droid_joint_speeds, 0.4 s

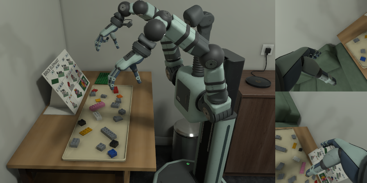R joints 170 10 40 68 70 -53 -41, 474 -166 1204, 0 0 -100, 100 0 0, 81, tips 13 -11 103, 20 89 104, 5 90 105, -8 33 57. L joints 164 12 32 53 77 -57 -62, 494 254 1215, 0 0 -100, -100 0 0, 81, tips 13 10 103, 18 -89 104, 3 -89 105, -11 -90 102. Torso joints 572. Base. Camera 674 980 1586, -26 -84 -48, -96 29 0

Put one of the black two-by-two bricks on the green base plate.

[-0.32, 0.15, 0.08, -0.02, -0.33, 0.18, -0.10, 0.00, 0.000, 0.000, 0.000, 0.000, 0.000, 0.000, 0.000, 0.000, 0.000, 0.000, 0.000, 0.000, 0.22, 0.54, 0.13, 0.72, -0.06, 0.54, 0.33, 0.00, 0.000, 0.000, 0.000, 0.000, 0.000, 0.000, 0.000, 0.000, 0.000, 0.000, 0.000, 0.000, 0.000, 0.000, 0.000, 0.000]
